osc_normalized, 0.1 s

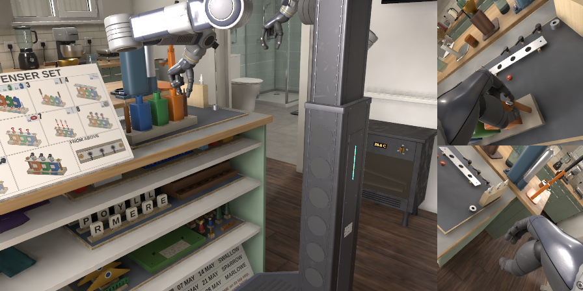R 388 -375 1146, 0 0 -100, 97 26 0, 34, tips 15 22 124, 24 72 126, 6 71 125, -10 40 66, -21 39 59. L 461 55 1004, -1 0 -100, -98 -18 1, 9, tips 15 -29 124, 16 -60 125, 6 -45 63, -10 -42 56, -22 -42 51. Base. Camera -580 916 1247, 67 -67 -32, -71 -70 -3

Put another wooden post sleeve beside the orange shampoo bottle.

[0.000, 0.000, 0.000, 0.000, 0.000, 0.000, 0.28, 0.000, 0.000, 0.000, 0.000, 0.000, 0.000, 0.000, 0.000, 0.000, 0.000, 0.000, 0.000, 0.000, 0.000, 0.000, -0.002, 0.005, 0.035, 0.000, 0.000, 0.000, 0.69, 0.000, -0.007, 0.000, 0.000, 0.000, 0.000, 0.000, 0.013, 0.031, 0.006, 0.013, 0.006, 0.000, 0.000, 0.013, 0.000, 0.000, 0.000]
